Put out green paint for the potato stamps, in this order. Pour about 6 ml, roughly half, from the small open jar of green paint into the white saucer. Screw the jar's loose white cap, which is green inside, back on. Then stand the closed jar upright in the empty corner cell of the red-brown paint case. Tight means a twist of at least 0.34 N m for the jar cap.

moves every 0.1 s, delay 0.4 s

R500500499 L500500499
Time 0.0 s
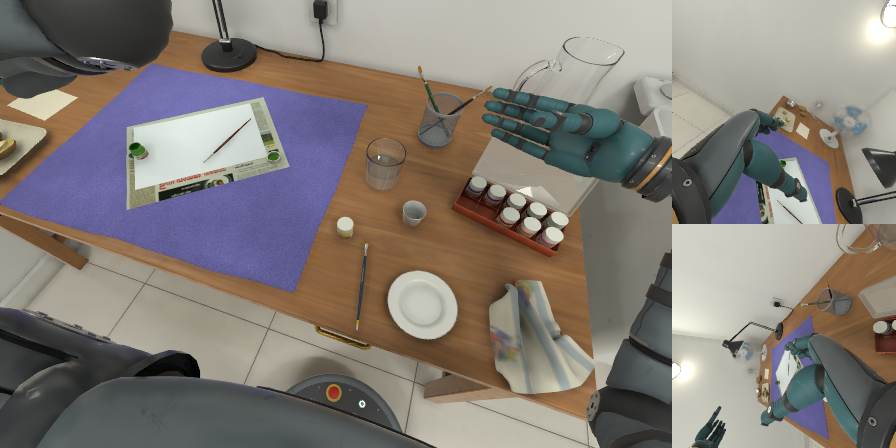C558 R554559326403483518509543590096t515488623i521606624m504606625r487607622l472604602e579598244 L432535328474542587595497530096t515512623i521394624m504394625r487393622l472396602e414497267

hold
Li501500500r500511501l500502501
Li502500500m501500500r500542494l502524507
L500499498i502500500m502500500r502563467l506554496
Lr503549448l507560468
Lr502521458l505536455
Ll501510466
Ll500499485
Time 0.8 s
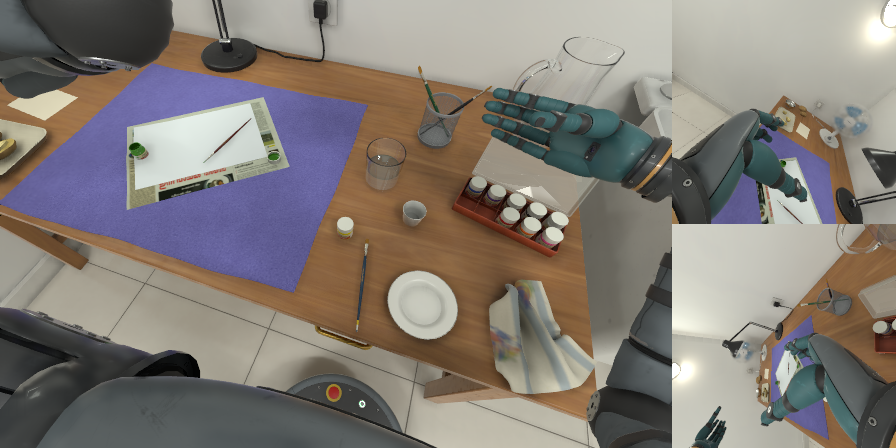C558 R554559326403484518509543590096t515488623i521606624m504606625r487607622l472604602e579598244 L432535328474542587595497530096t515512623i523395624m505394625r487425619l473413608e414497267

Lr500500498l500499496
L500500499r500500498l500499497
L500502500499500499500r500500498
L500506501497501497500r500500498
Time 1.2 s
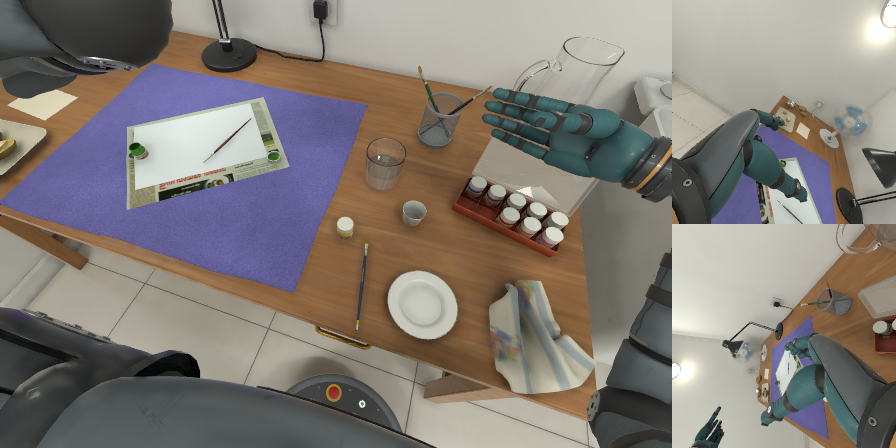C558 R554559326403484518509543590096t515488623i521606624m504606625r487607622l472604602e579598244 L432535328474542587595497530096t515512623i523394624m506394625r490461570l479462564e414497267

L500511502495501495500e498502501
L501515503494502493500r500499499l501500500e498502501
L503519504493503490500r500499499e496504501
L505522505491503488500e495506502
L507525506490504486500e494507502
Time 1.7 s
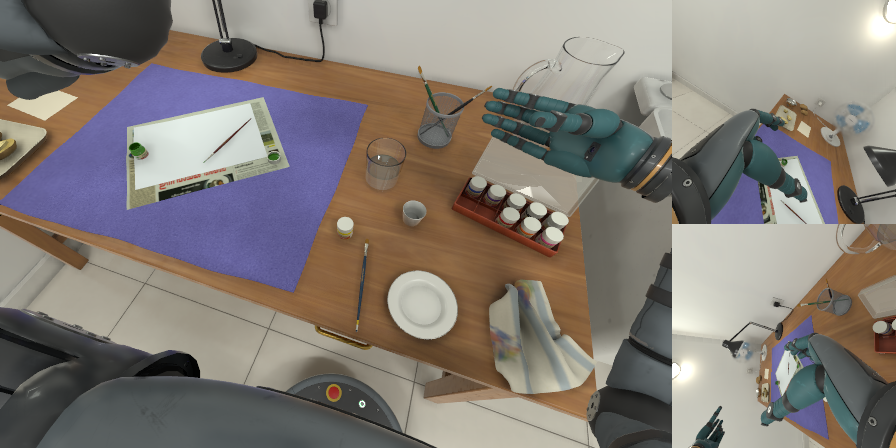C558 R554559326403483518509543590096t515488623i521606624m504606625r487607622l472604602e579598244 L432537329475544586595496530096t515512623i523394624m506394625r490461568l478461559e414497267

L509528506489505484500e492508502
L512528506489506481500e491509502
L516528506490506479500e491510502
L519527507491506477500e491511502
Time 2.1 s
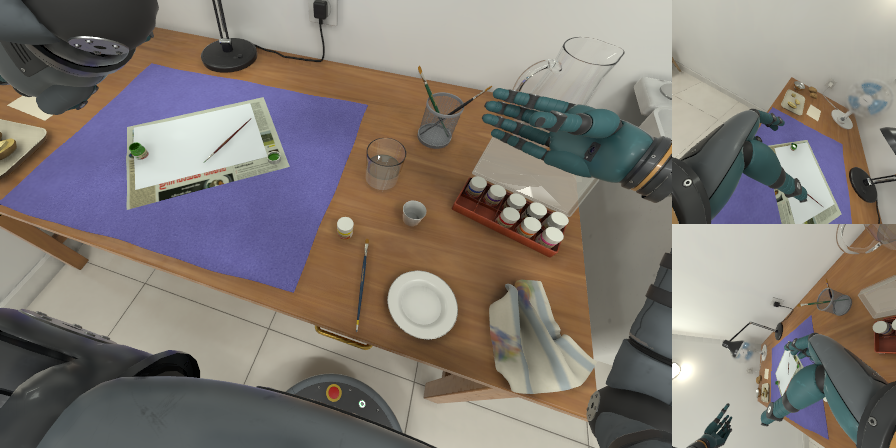C558 R554559326403483518509543590096t515488623i521606624m504606625r487607622l472604602e579598244 L433545331485556581595485527096t515512623i523394624m506394625r490460566l479461559e412499267

L522525509492507474500e490512502
L525521511495507472500e489513502
L527516513497506471500e489515503
L527510516499505469500e490517503
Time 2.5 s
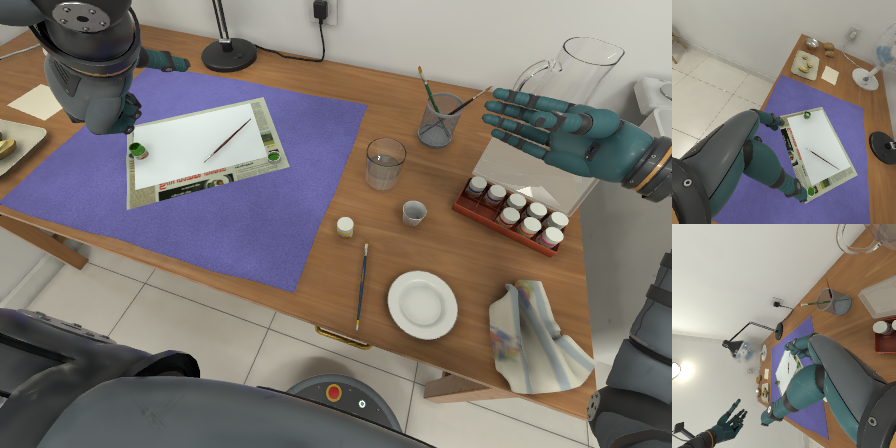C558 R554559326403484518509543590096t515488623i521606624m504606625r487607622l472604602e579598244 L440559334510570571590463524096t515512623i523394624m506394625r490460566l479461559e408503268

L525503520502503468500e489518502
L521497524506501468500e490518503
R500499498 L515492528509499469500e490519503
L506487532512496469500e490521503
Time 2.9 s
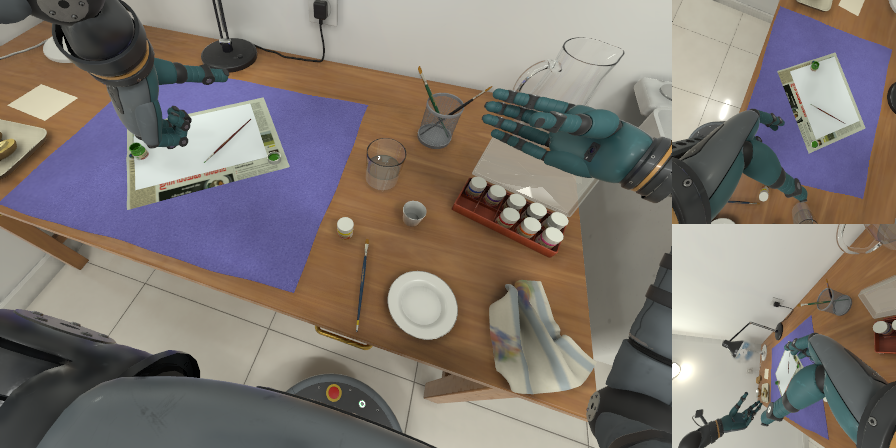C558 R554560326403484518509543590096t515488623i521606624m504606625r487607622l472604602e579598244 L452569339545564562569431520096t515512623i523394624m506394625r490460566l479461559e403509268

L497484536514492470500e491522503
L486481538515487471500e492522503
L476480540515482470500e493523504
L465479540513477468500e494523505
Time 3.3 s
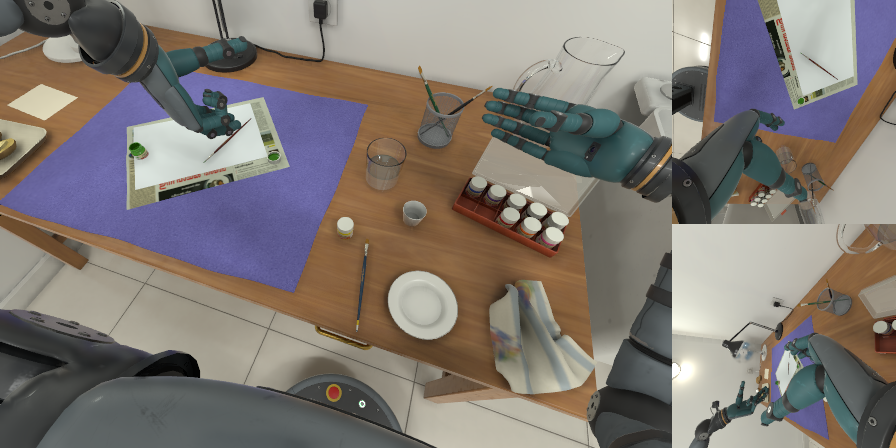C558 R554559326403484518509543590096t515488623i521606624m504606625r487607622l472604602e579598244 L463567350570530564529405513096t515512623i523394624m506394625r490460566l479461559e399517269

L454479538510472465500
L444479534507468459500
L435483528504466449500
L429489521501465439500
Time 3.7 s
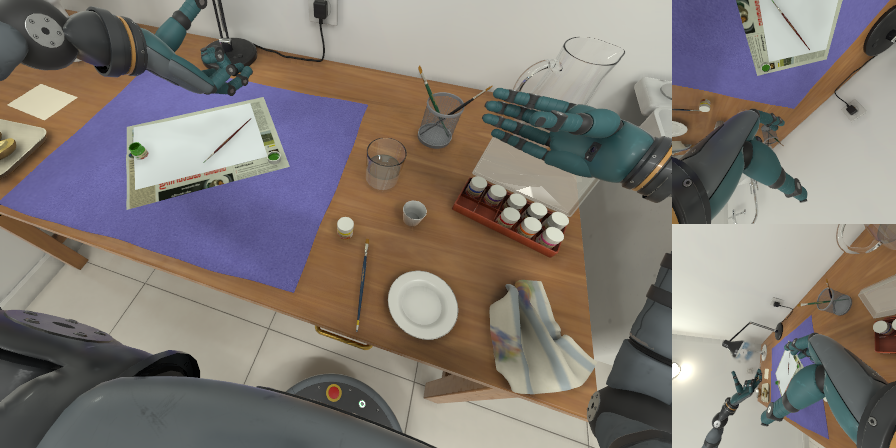C558 R554559326403484518509543590096t515488623i521606624m504606625r487607622l472604602e579598244 L457557369560483578483402491096t515512623i523394624m506394625r490460566l479461559e395527270

L428499512500467434500
L433511503500470431500
Re500500501 L442521495502472431500e502524503
L450529490503473432500e502527502
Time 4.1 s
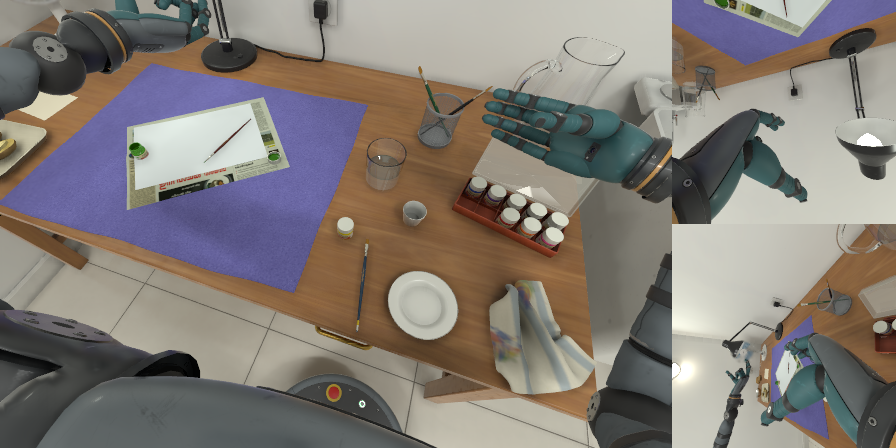C558 R554559326403484518509543590096t515488623i521606624m504606625r487607622l472604602e579598244 L430547385496455589438431462096t515512623i523394624m506394625r490460566l479461559e394538273

L457536485503474435500
L468537482505475438500e502523498
L477540480505475443500e503522499
L483539479503475448500e503519498
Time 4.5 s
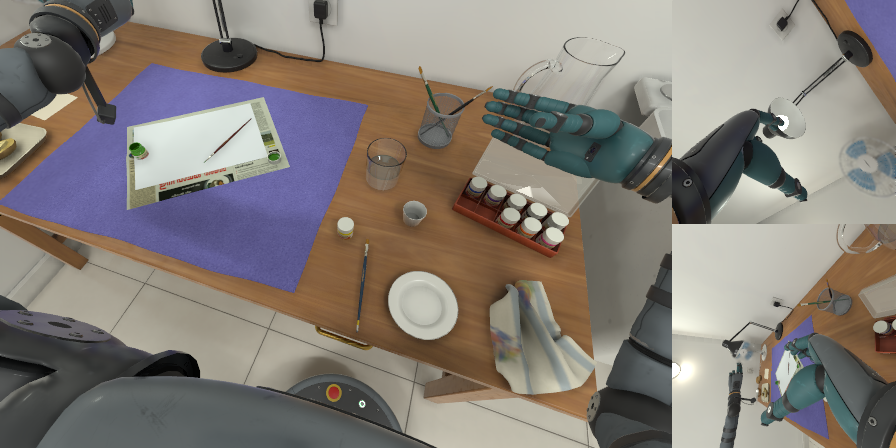C558 R554559326403484518509543590096t515488623i521606624m504606625r487607622l472604602e579598244 L398553388428499569431507428096t515512623i523394624m506394625r490460566l479461559e394549274

L490536479503476452500e503516498
L495534479502478457500e503515498
L499530480501479462500e503513498
L502526482500481467500e502510499
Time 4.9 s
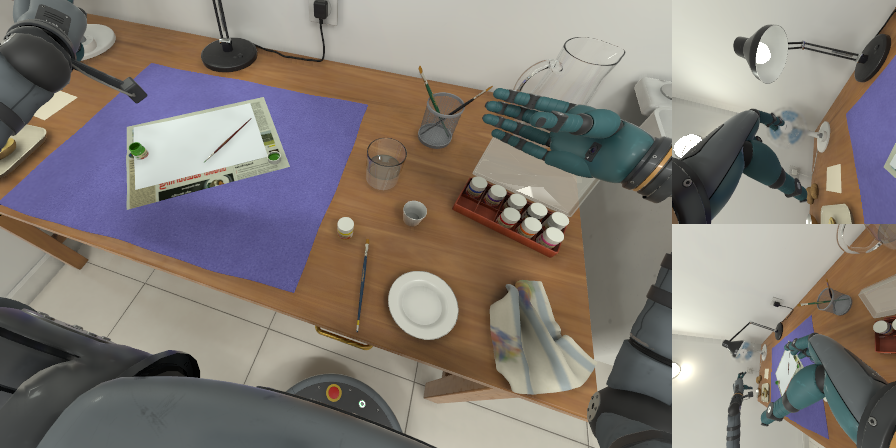C558 R554559326403484518509543590096t515488623i521606624m504606625r487607622l472604602e580598244 L383573381438566543494551414096t515512623i523394624m506394625r490460566l479461559e395559274

L504522484499483472500e502508499
L504517486499486477500e502506499
L504512489499489481500e502505499
L504510491499491486500e501503500
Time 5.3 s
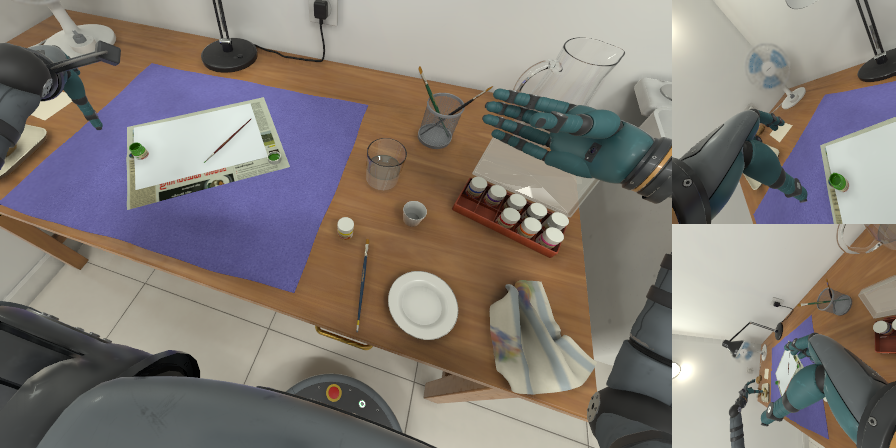C558 R554559326403484518509543590096t515488623i521606624m504606625r487607622l472604602e580598244 L382591372482594531555535424096t515512623i523394624m506394625r490460566l479461559e396566272

L503507493499494490500
L502503495499497495500
hold
L501499498500500500500
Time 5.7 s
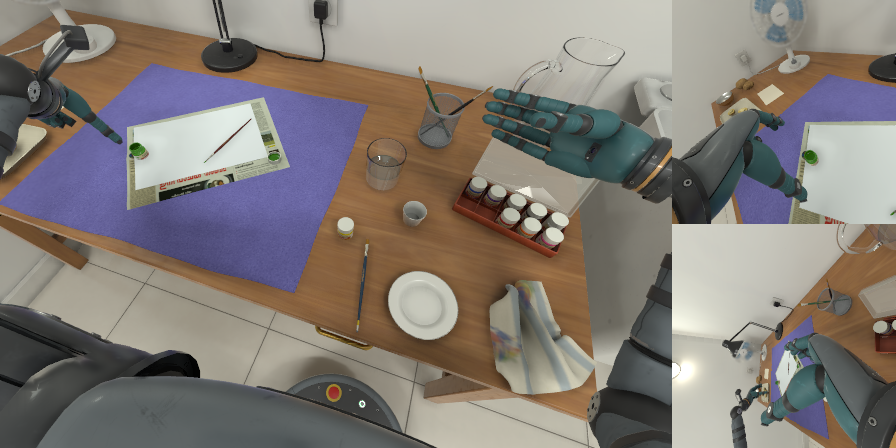C558 R554559326403484518509543590096t515488623i521606624m504606625r487607622l472604602e580598244 L384599367512595528579509439096t515512623i523394624m506394625r490460566l479461559e397570271

hold
hold
hold
hold
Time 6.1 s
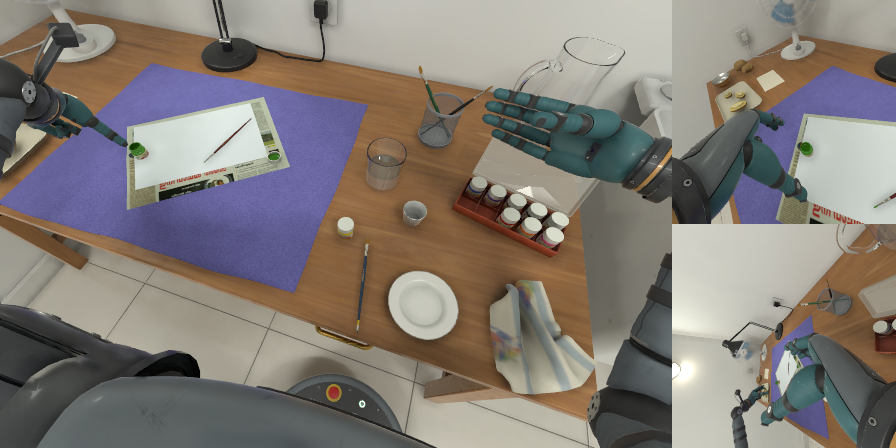C558 R554559326403484518509543590096t515488623i521606624m504606625r487607622l472604602e580598244 L386601365519594528583500444096t515512623i523394624m506394625r490460566l479461559e397571271

L501498497
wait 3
L500504502t500495501i500509501m500506500
L500510506t500489501i500514501m500511500
L500517512t500489501i500513500m500512500
L499524516t500488500i501511500m500512500
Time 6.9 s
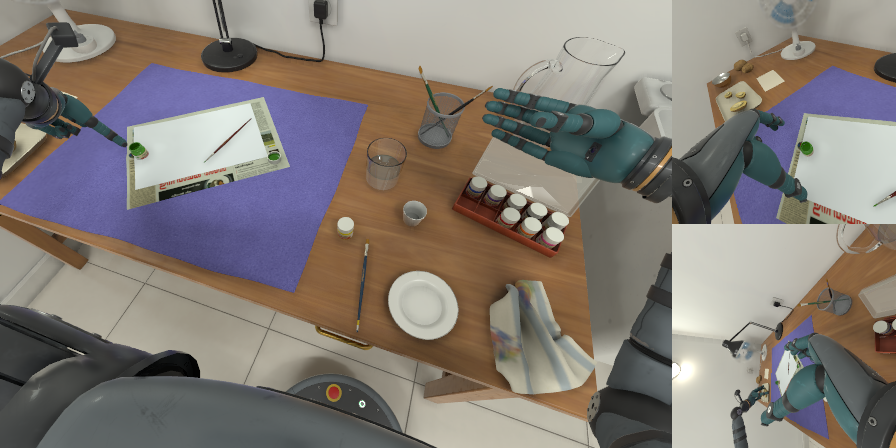C558 R554559326403484518509543590096t515488623i521606624m504606625r487607622l472604602e580598244 L386601365519594528583500444096t515512623i523394624m506394625r490460566l479461559e397571270

L498525518t500488500i501512500m500512500
L499523517t500488500i500506500m500512500
L500517511t500495500i500505500m500505500
L501510506t500496500m500505500
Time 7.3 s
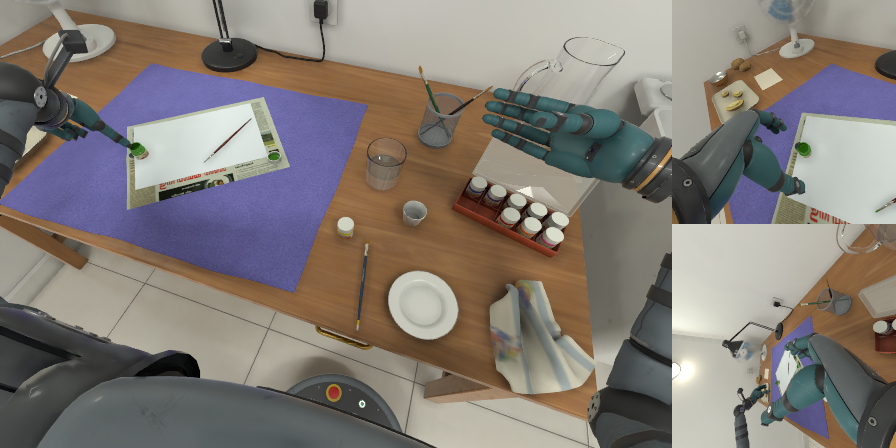C558 R554559326403484518509543590096t515488623i521606624m504606625r487607622l472604602e580598244 L385606368519594528583500444081t515502624i523408625m506404625r490460566l479461559e398571273

L501504502t499500500i500501500m500501500
Lt500491499i499504499m500505499r500500498l500500499
Lt500499500i500501500m500501500r500500499l500501500
Lt501494500i500503500m500504500l500501500
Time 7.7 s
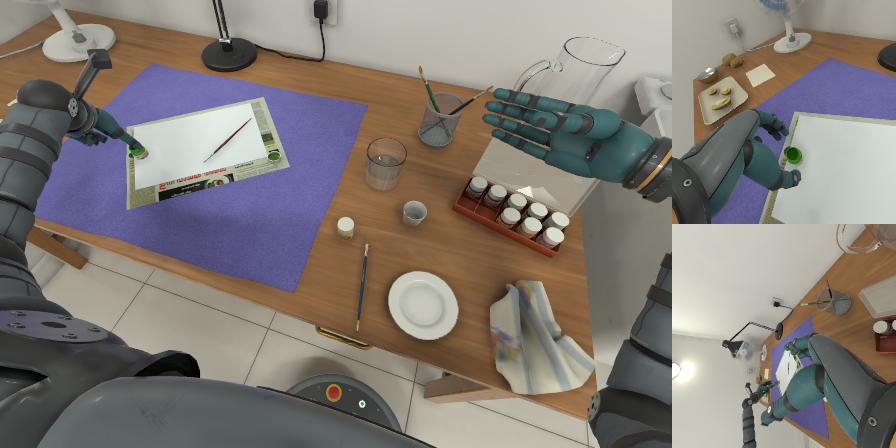C558 R554559326403484518509543590096t515488623i521606624m504606625r487607622l472604602e580598244 L385616375519594528583500444056t515489624i524418625m506418625r490460566l479461559e404575280

Lt500499500m501502500r500500501l500500501
L500502498t500497500i500501500m500501500l500499500
L500505498t500495500i500503500m500502500r500499498l500499498
L501510498t500499500i500501500m500501500r500499500l501500500
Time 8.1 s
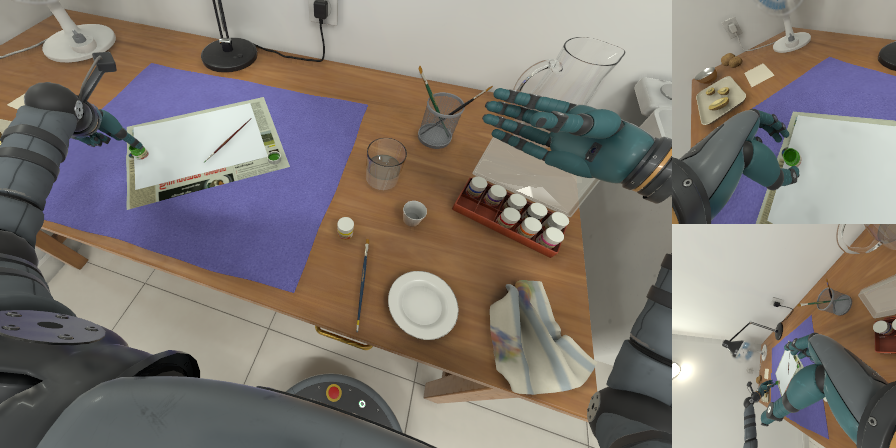C558 R554559325403484518509543590096t515488623i521606624m504606625r487607622l472604602e580598244 L385617376519594528583500444048t515484624i523422625m506421625r490460565l479461559e405575281

L501514499t500495500i500503500m500503500r500500499l501500499
L500515499t500502500i500500501m500501500r500500501l500500501
L500512499i500499500l500500501
L501509498i500499500m500499500r500500501
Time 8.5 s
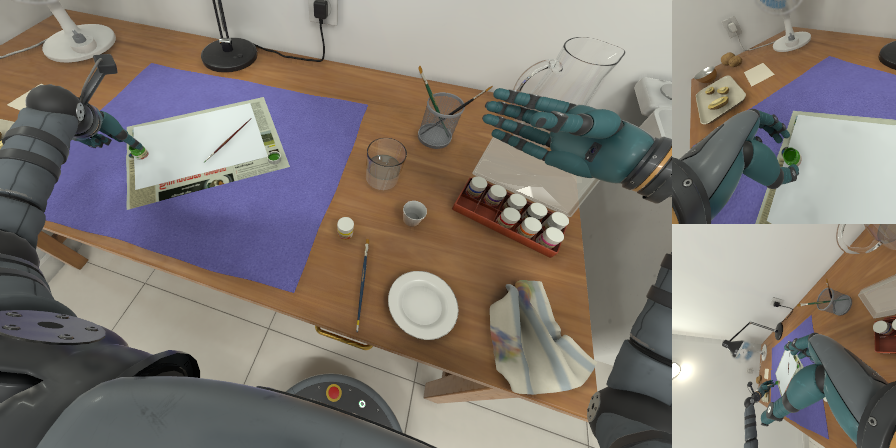C558 R554559326403484518509543590096t515488623i521606624m504606625r487607622l472604602e579598244 L384618376519594528583500444043t515481624i524424625m506423625r490460565l478461559e405576281

L500505498
hold
hold
Lt500497500i500503500m500502500
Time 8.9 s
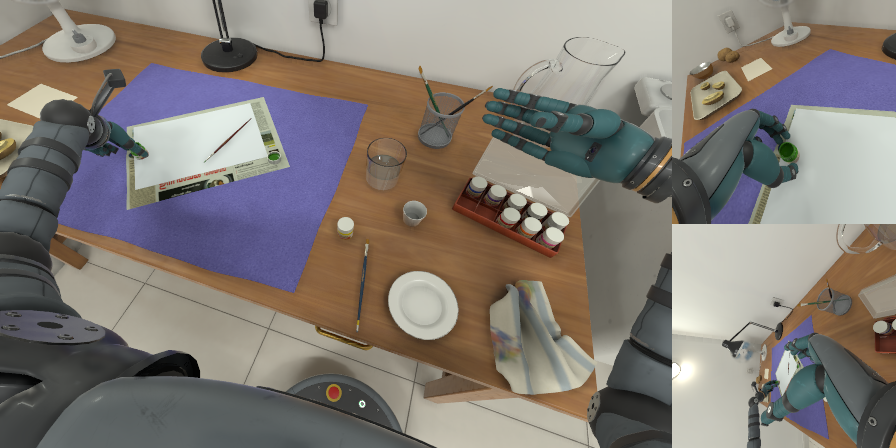C558 R554559326403484518509543590096t515488623i521606624m504606625r487607622l472604602e580598244 L384625376519594528583500444041t515481624i524425626m506426625r490459566l479461559e407578282

Lt500495500i500505500m500505500
Li500505500
Lt500496500i500505500m500505500
Lt500496500i500505500m500505500
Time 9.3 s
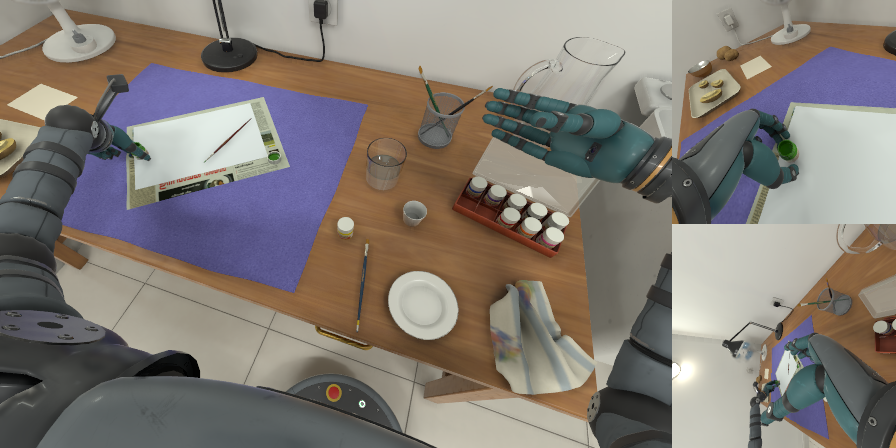C558 R554559326403484518509543590096t515488623i521606624m504606625r487607622l472604602e580598244 L384627376519594528583500444042t515482624i524425625m506425625r490460566l479461560e407579282

Li500505500m500505500
Lt500496500i500505500m500505500
Lt500496500i500506500m500505500
Lt499500500i500501500m501500500
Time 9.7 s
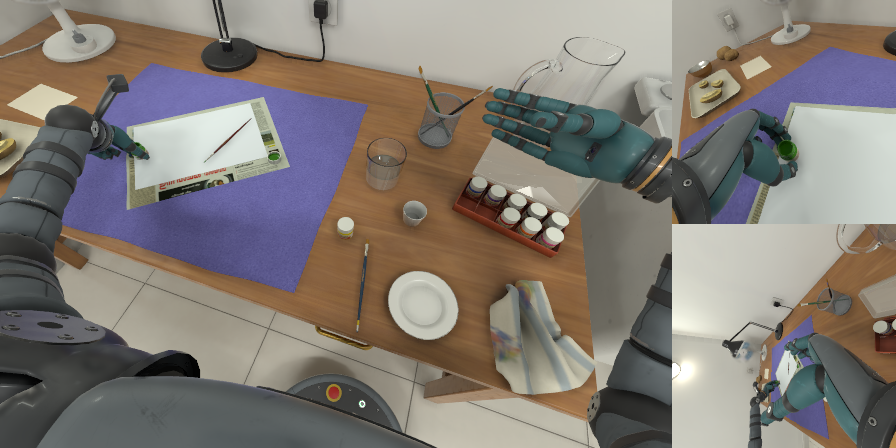C558 R554559326403484518509543590096t515488623i521606624m504606625r487607622l472604602e580598244 L384627376519594528583500444030t515476624i524431625m506431625r490460566l479461560e407579282

Lt500495499i499502499m500501499r500500499l500500499
Lt500493499i499502499r500500497l500500497
Lt501492498i500504499m500503499
Lt501493499r500500497l501500497
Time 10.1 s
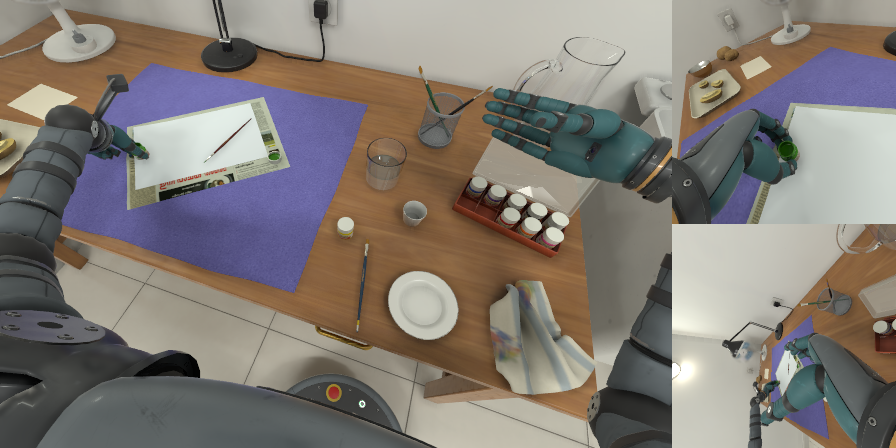C558 R554559326403484518509543590096t515488623i521606624m504606625r487607622l472604602e580598244 L384627376519594528583500444024t515475625i524436626m506436626r490460566l479461560e407579282

Lt501494499r500500497
Li499505499r500500497l500499498
hold
L501496499
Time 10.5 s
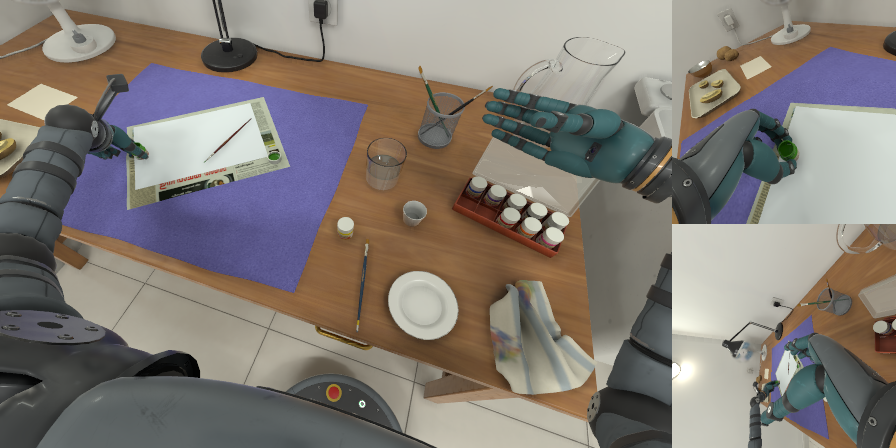C558 R554559326403484518509543590096t515488623i521606624m504606625r487607622l472604602e579598244 L384627376519594528583500444023t515473624i524435626m506435625r490460563l479461557e407579282

L501493499i499504499r500499499l500499499
L501489498
L501487498
L500489498
L500493498
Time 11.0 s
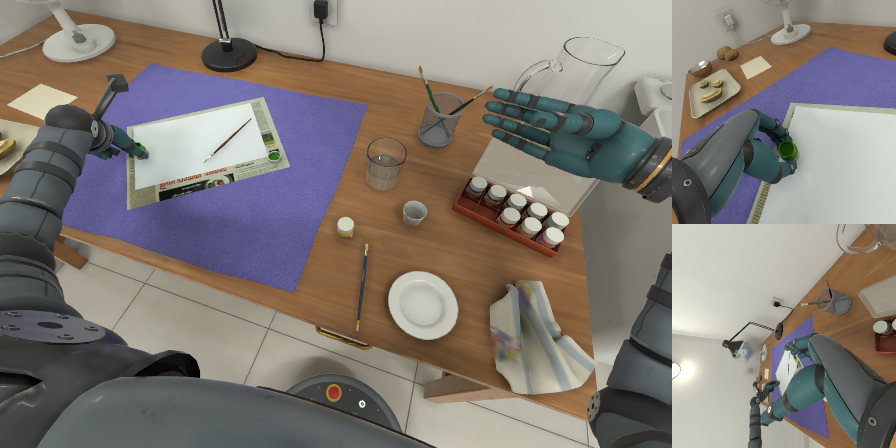C558 R554559326403484518509543590096t515488623i521606624m504606625r487607622l472604602e580598244 L384626376519594528583500444023t515474625i524436626m507436625r490460560l478460554e407579282

hold
L501498499
hold
hold
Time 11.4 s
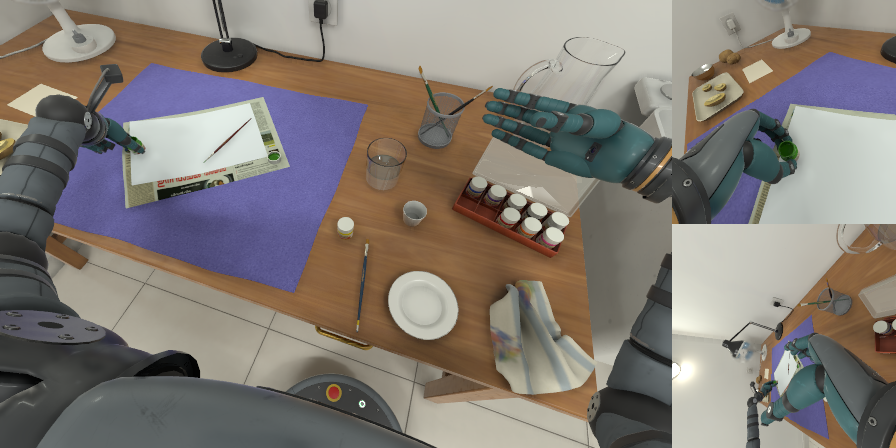C558 R554559326403484518509543590096t515488623i521606624m504606625r487607622l472604602e580598244 L384622376519594528583500444023t515474625i524436626m507436625r490459560l478459554e406577281

hold
hold
hold
L500502498
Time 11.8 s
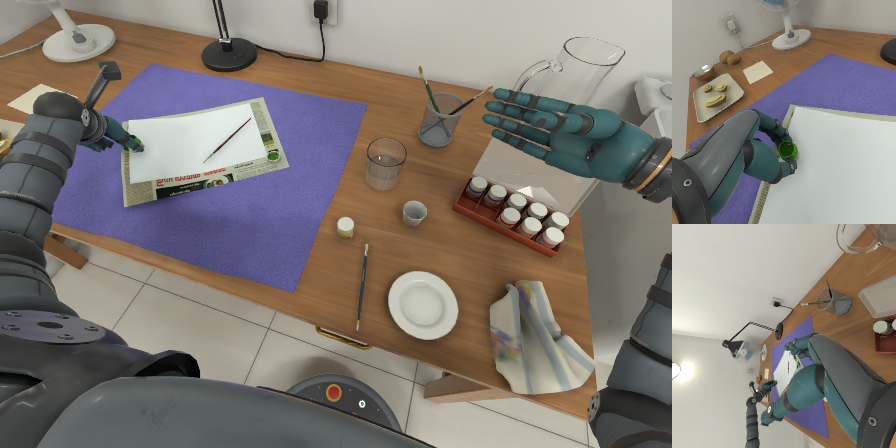C558 R554559326403484518509543590096t515488623i521606624m504606625r487607622l472604602e580598244 L384621376519594528583500444023t515474625i524436626m507436625r490459560l478459554e406577281

L500505498
L501508498
L501510498
L501509498
L501506499t501495499i500503499
Lt500498500i500501500m500501500
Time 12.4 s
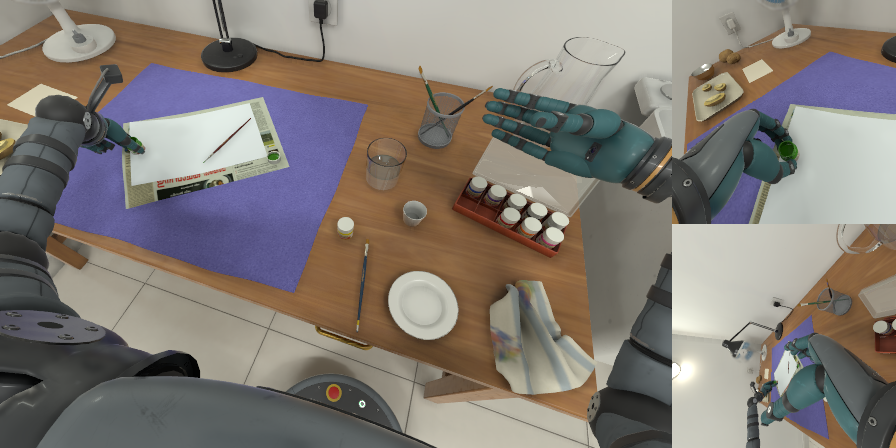C558 R554559326403484518509543590096t515488623i521606624m504606625r487607622l472604602e580598244 L384623376519594528583500444023t515474625i524436626m507436625r490459560l478459554e406577281

Lt500501500i500499500m500499500
Lt500501500i500499500m500498500
Lt500502500i500498500m500498500
Lt500503500i500497500m500497500
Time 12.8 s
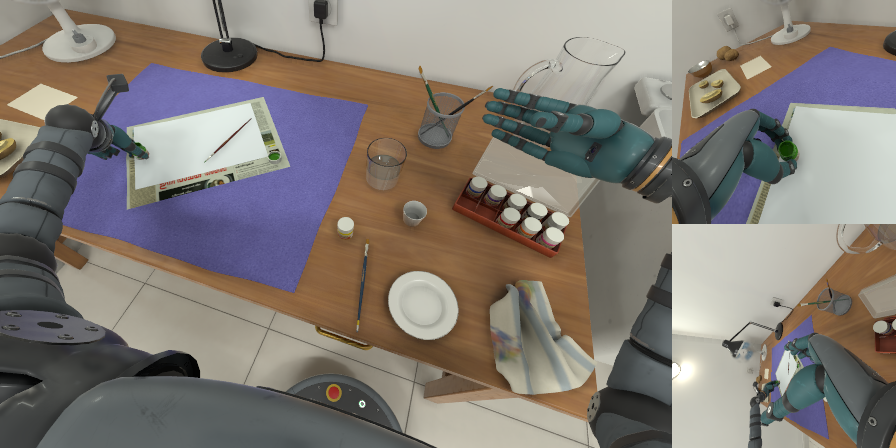C558 R554559326403484518509543590096t515488623i521606624m504606625r487607622l472604602e580598244 L384627376519594528583500444023t515474625i524435626m507436625r490459560l478459554e407579282

Lt500505500i500493500m500495500r500500501l500500501
Lt500509500i500489500m500490500r500501503l500502503
Lt500506500r500502503l500501504
Li500496499r500501503l501501503
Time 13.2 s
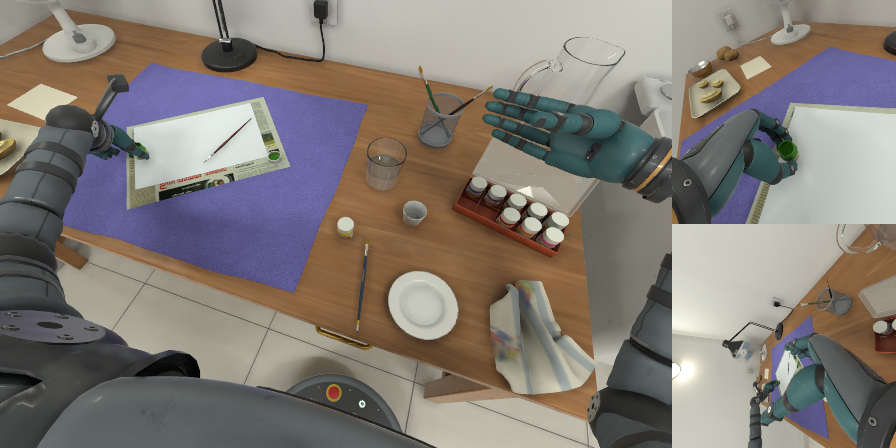C558 R554559326403484518509543590096t515488623i521606624m504606625r487607622l472604602e580598244 L384627376519594528583500444027t515476625i524433626m507433625r490459560l478459554e407579282

Lr500500502l501501502
Lr500500502l500500501
Lr500500502l500500502
Ll500500501
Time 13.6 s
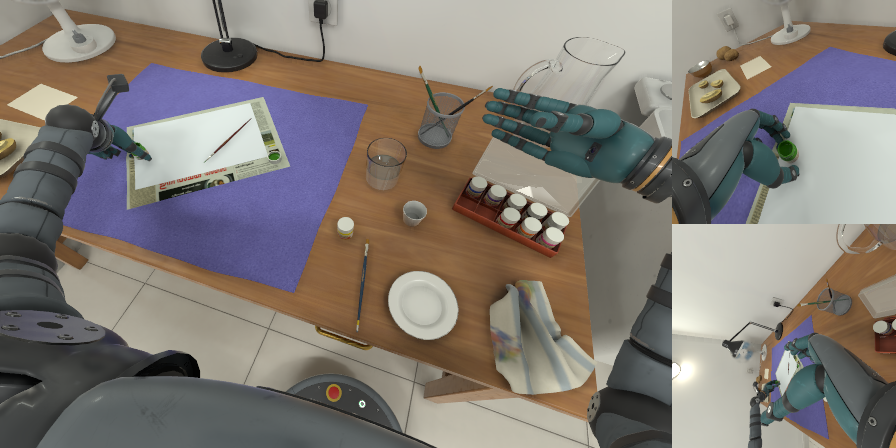C558 R554559326403484518509543590096t515488623i521606624m504606625r487607622l472604602e579598244 L384627376519594528583500444045t515483625i524423626m507424625r490460563l478460557e407579282

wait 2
L501494498
L501488498
L502480498
L505474498t500502499i500497500m500497500
L515474498t500508499i500492500m500492500
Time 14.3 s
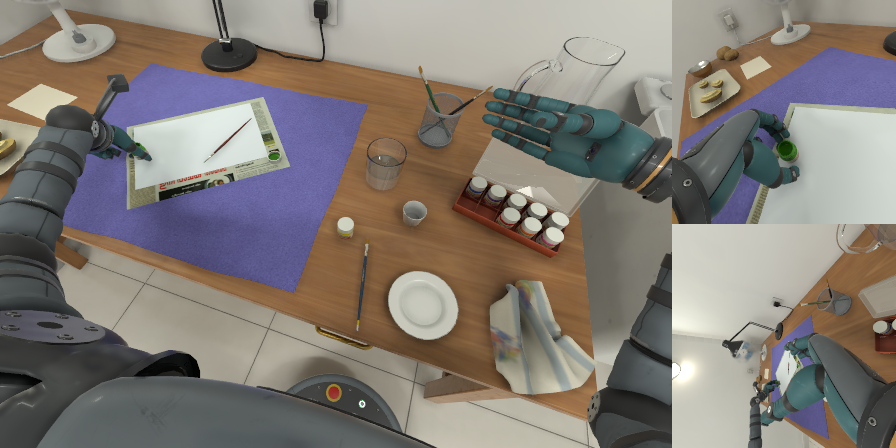C558 R554559326403484518509543590096t515488623i521606624m504606625r487607622l472604602e580598244 L384626376519594528583500444046t515484625i524423625m507423625r490460565l479461559e407579282

L526477498t500511500i500489500m500488500
L537482498t500509500e500498502
L545486498500502500500t500501500i499500500m499500500e503501504
L548491498500504500500t500503500i500498500m499498500
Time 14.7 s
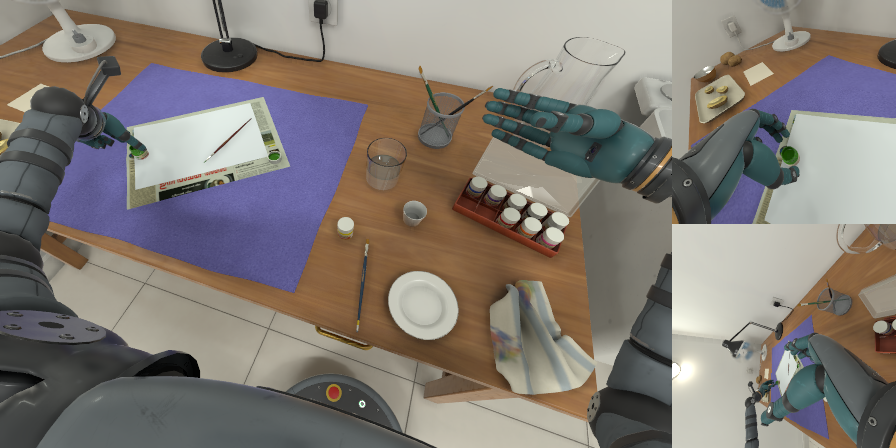C558 R554559326403484518509543590096t515488623i521606624m504606625r487607622l472604602e580598244 L386617376519594528583500444049t515485624i524421625m507421625r490460565l479461559e405576281

L549497498500507499500t500508500i500492500m500492500
L549501498500509499500t500512500i500488500m500488500
L549502498500510500500
L549503498500510500500
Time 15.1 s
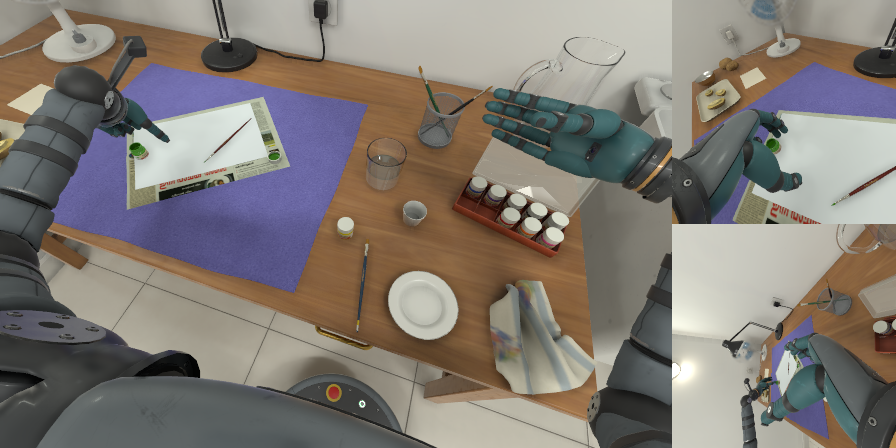C558 R554559326403484518509543590096t515488623i521606624m504606625r487607622l472604602e579598244 L403610376519594528582501443066t515494624i524413625m506413625r490460565l479461559e405576281

L549503499500510500500
L548504499500511500500
L548504499500511499500
L545505498500508499500
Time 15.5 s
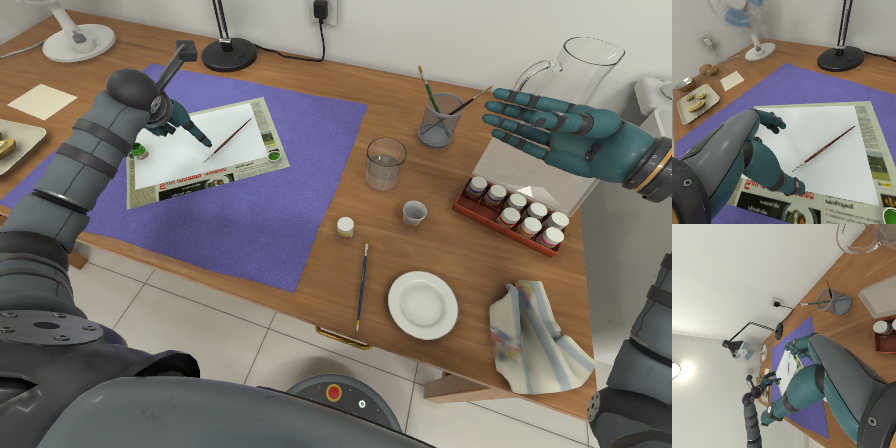C558 R554559326403484518509543590096t515488623i521606624m504606625r487607622l472604602e579598244 L425611375523594525574500432089t515506624i524401625m506401625r490460565l479461559e409580283

L541506497500506500500
L534507497500504500500
L527507497e514505507
L519506497
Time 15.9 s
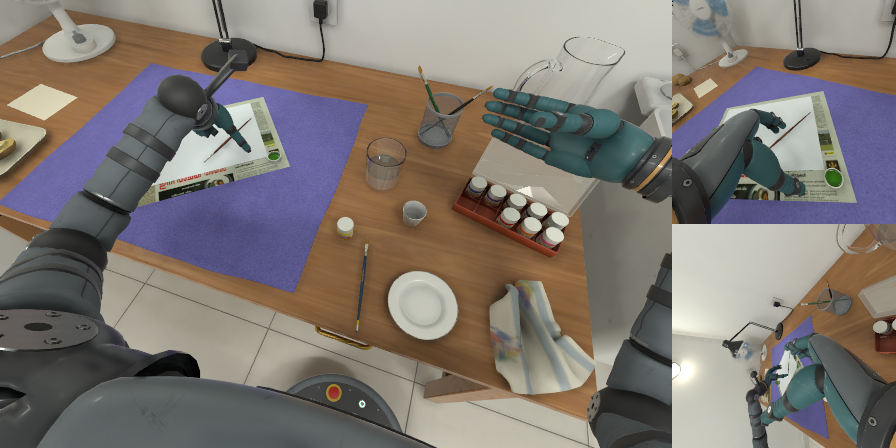C558 R554559326403484518509543590096t515488623i521606624m504606625r487607622l472604602e579598244 L446613375527594521563500422090t515506624i524401625m506401625r490460566l479461559e416585287

L511503498
L505501498
hold
L500500499
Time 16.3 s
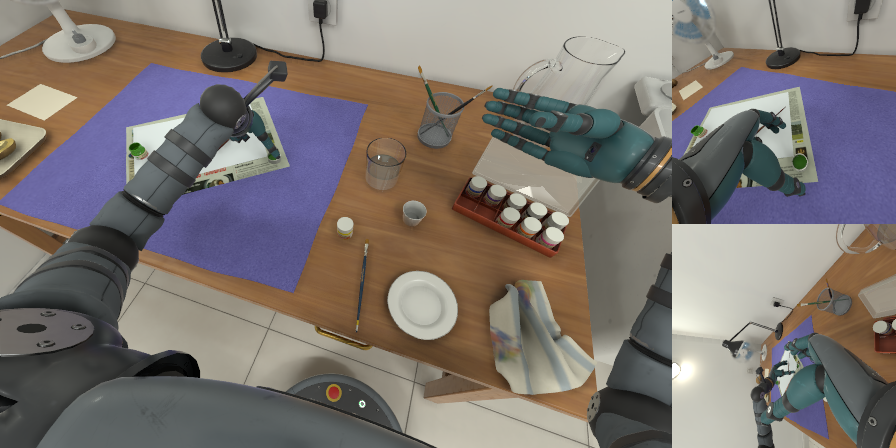C558 R554559325403483518509543590096t515488623i521606624m504606625r487607622l472604602e579598244 L460616374527594520559500419090t515506624i524401625m506401625r490460566l479461559e423588290

L500500499
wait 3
L499500499
hold
hold
L500499499
hold
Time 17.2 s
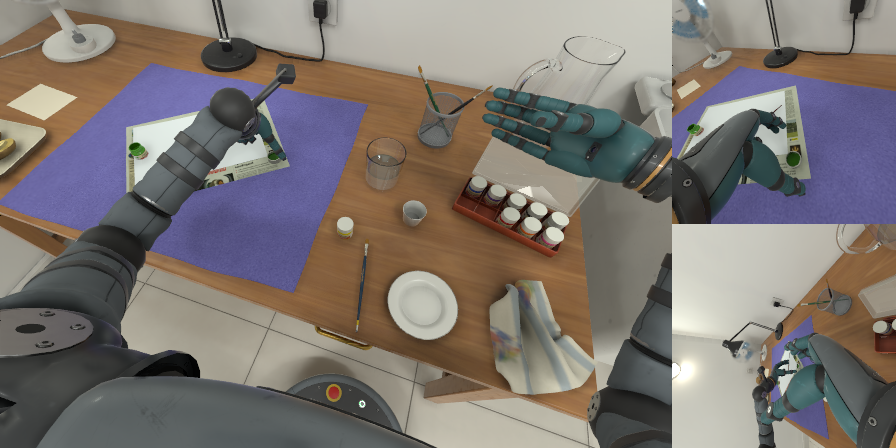C558 R554559325403484518509543590096t515488623i521606624m504606625r487607622l472604602e579598244 L462617374528594520559500419090t515506624i524401625m506401625r490460566l479461559e425589291

Li500499500m500501500
Lt500501500i498498500m499514498
Lt500504500i494496500m499541483
Lt500505499i493495499m500550461
Lt500505499i494496499m501534456
Lm501513470
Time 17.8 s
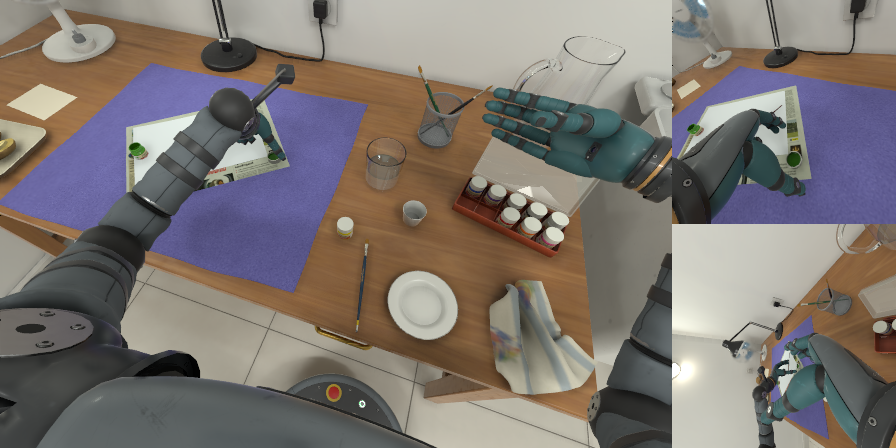C558 R554559325403484518509543590096t515488623i521606624m504606625r487607622l472604602e579598244 L462617374528594520559500419090t515506624i524400625m506402625r490460565l479461559e425589291

hold
Lm500501495
hold
L500500499t500495501i500505501
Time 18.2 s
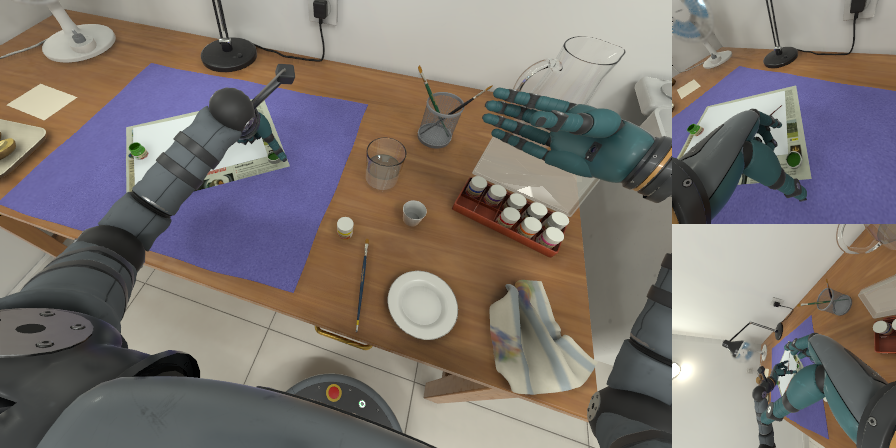C558 R554559325403484518509543590096t515488623i521606624m504606625r487607622l472604602e579598244 L462617374528594520559500419072t515512623i516395624m506455582r490460566l479461559e425589291

L500502499t500489501i500511501
L501506499t500487501i500512500
L501509499t500487500
L500510498t500487500i500508499
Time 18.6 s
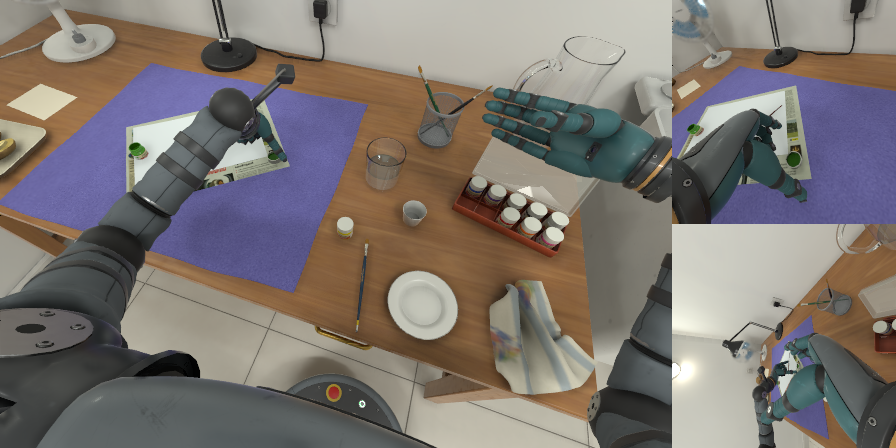C558 R554559325403484518509543590096t515488623i521606624m504606625r487607622l472604602e579598244 L462617374528594520559500419071t515512623i515396624m506456574r490460566l479461559e425589291

L500511498t500487500i500512500
L500511499t500493500i500509500
L500510499t500495500i500505500m500500499r500499499l500500499
L500509499t500501500m500500501r500499501l501500500
